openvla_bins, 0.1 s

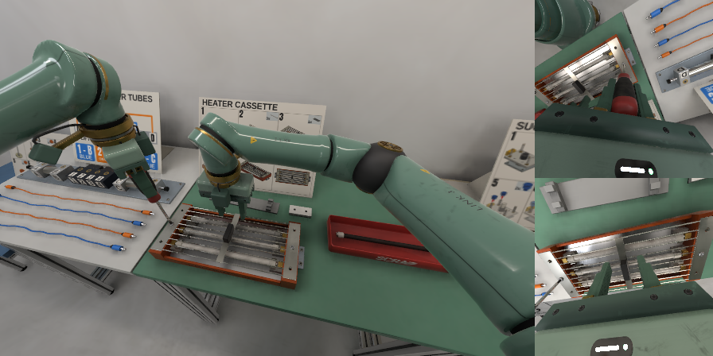R -88 87 451, -1 73 68, 98 13 -12, 46. L -261 19 389, -1 74 68, -63 -53 57, 29. Base. Head -8 43. Camera 472, 0 -73 -68

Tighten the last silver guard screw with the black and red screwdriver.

128 128 128 128 128 128 106 128 125 125 128 110 111 0 128 128 128 128 128
